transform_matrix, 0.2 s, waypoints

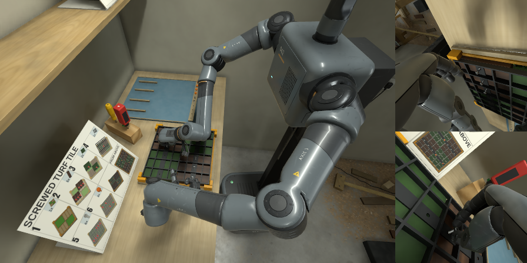R 575 -26 925, 12 -31 -94, 96 -20 19, 0, tips 16 35 123, 24 56 125, 6 44 71, -13 41 63. L 486 195 997, -3 -97 -24, 76 -18 63, 94, tips 17 8 123, 29 -101 125, 6 -103 125, -13 -40 67. Base. Camera 448 561 1726, -3 -63 -77, -100 5 0
right matrix: 0.248 0.961 0.120 0.575 0.928 -0.200 -0.313 -0.026 -0.277 0.189 -0.942 0.925; gripper: 0.000; thumb: 0.016 0.035 0.123; index: 0.024 0.056 0.125; middle: 0.006 0.044 0.071; ring: -0.013 0.041 0.063
left matrix: 0.649 0.760 -0.031 0.486 0.160 -0.177 -0.971 0.195 -0.743 0.626 -0.237 0.997; gripper: 0.094; thumb: 0.017 0.008 0.123; index: 0.029 -0.101 0.125; middle: 0.006 -0.103 0.125; ring: -0.013 -0.040 0.067
base: 0.000 0.000 0.000

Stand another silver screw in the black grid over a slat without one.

right matrix: 0.252 0.958 0.139 0.576 0.929 -0.199 -0.312 -0.027 -0.271 0.207 -0.940 0.923; thumb: 0.017 0.038 0.122; index: 0.024 0.053 0.124
left ring: -0.013 -0.041 0.067
